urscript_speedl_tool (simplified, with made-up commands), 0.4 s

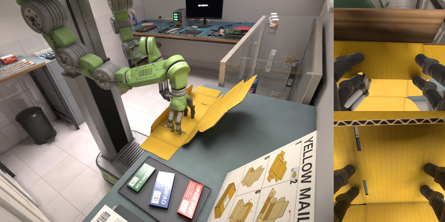R 18 526 595, 4 100 -2, 56 -1 83, 96, tips 19 -56 147, 18 56 147, -18 55 147, -18 -56 147. L -4 473 751, 42 86 -28, 55 0 83, 71, tips 18 44 147, 18 -44 147, -18 -48 147, -18 44 147. Base. Camera 544, -6 61 79, 100 10 0

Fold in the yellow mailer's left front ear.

right: speedl(in_tool([0.001, 0.000, -0.001, 0.00, 0.00, 0.00]), a=5)
right: rq_move(62)
right: set_thumb([-0.001, -0.001, -0.003])
right: set_index([0.000, 0.000, 0.000])
right: set_middle([0.000, 0.000, 0.000])
right: set_ring([0.000, 0.000, 0.000])
left: speedl(in_tool([0.016, 0.119, -0.076, 0.15, 0.37, -0.66]), a=5)
left: rq_move(118)
left: set_thumb([0.000, -0.006, -0.001])
left: set_index([0.000, 0.008, 0.000])
left: set_middle([0.000, 0.009, -0.001])
left: set_ring([0.000, -0.007, 0.000])
set_base([0.000, 0.000, 0.000])
